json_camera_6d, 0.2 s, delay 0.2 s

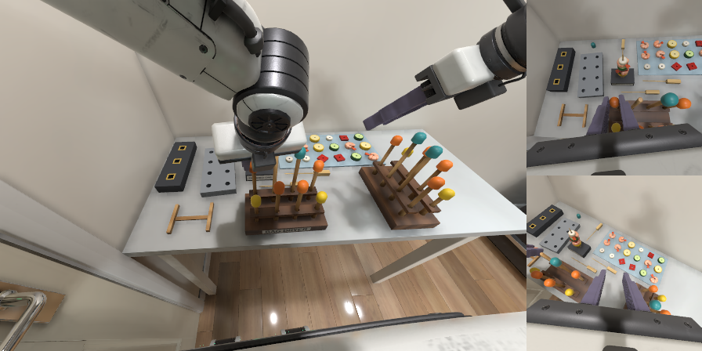R 249 -119 377, -25 17 95, 90 -32 29, 40. L -22 -27 402, -11 19 98, 98 -16 14, 23. Camera 459, 0 -68 -74
{"right": {"position": [0.249, -0.119, 0.377], "rotation": [-0.353, -0.932, 0.076, 0.902, -0.318, 0.292], "gripper": 0.040}, "left": {"position": [-0.022, -0.027, 0.402], "rotation": [-0.178, -0.970, 0.166, 0.977, -0.155, 0.144], "gripper": 0.023}}

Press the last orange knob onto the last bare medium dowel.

{"right": {"position": [0.250, -0.119, 0.377], "rotation": [-0.353, -0.932, 0.076, 0.902, -0.318, 0.292], "gripper": 0.040}, "left": {"position": [-0.023, -0.025, 0.405], "rotation": [-0.179, -0.970, 0.166, 0.977, -0.156, 0.144], "gripper": 0.000}}
